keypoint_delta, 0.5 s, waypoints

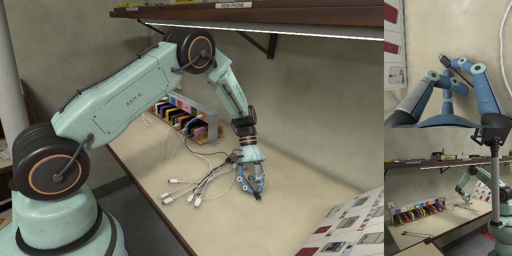R 218 518 549, 12 79 -60, -17 61 77, 25, tips 0 29 103, 15 7 146, -15 6 146. Base. Camera 536, 0 46 89, 100 -1 0

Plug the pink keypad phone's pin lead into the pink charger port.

R500509499502490489497508512t500501500i502516503m497517503 B500500500
